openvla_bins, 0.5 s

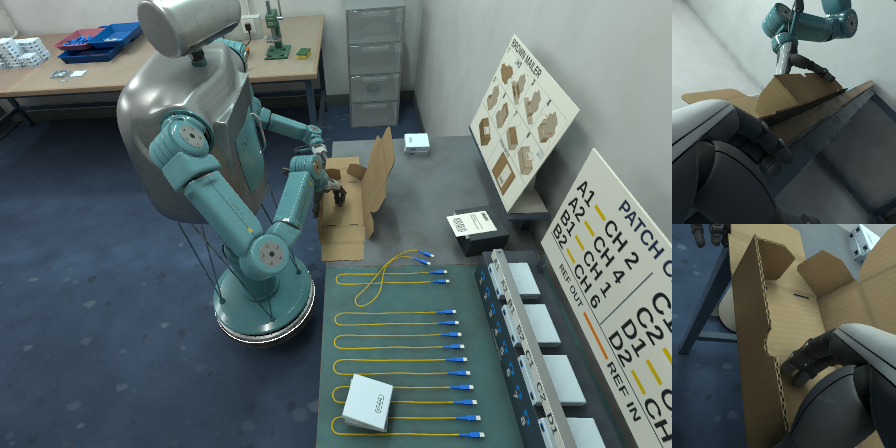R -28 -51 1138, -5 77 63, 69 -43 58, 84, tips 15 -2 124, 22 99 125, 4 95 125. L -41 -196 1399, 30 95 -3, -16 8 98, 52, tips 15 -14 124, 21 -80 125, 4 -80 126. Base. Camera 1621, -7 -68 -73

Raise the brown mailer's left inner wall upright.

128 128 128 128 128 128 230 128 128 128 127 127 128 128 129 127 127 107 94 131 130 132 137 128 128 128 128 128 128 128 128 128 128 128 128
